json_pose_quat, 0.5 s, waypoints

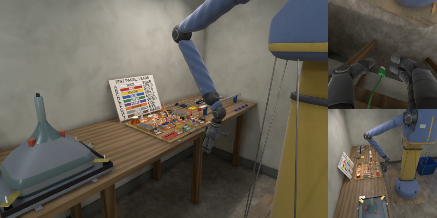R 13 -537 622, -5 -26 -96, 92 36 -14, 42, tips 0 -33 176, 15 32 178, -15 32 178. Base. Camera 953 210 1232, -59 -75 -29, -79 61 0
{"arm": {"position": [0.013, -0.537, 0.622], "rotation": [0.053, 0.552, 0.823, -0.123], "gripper": 0.042, "thumb": [0.000, -0.033, 0.176], "index": [0.015, 0.032, 0.178], "middle": [-0.015, 0.032, 0.178]}, "base": [0.000, 0.000, 0.000]}

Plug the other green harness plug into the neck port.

{"arm": {"position": [0.013, -0.534, 0.629], "index": [0.015, 0.031, 0.178]}}
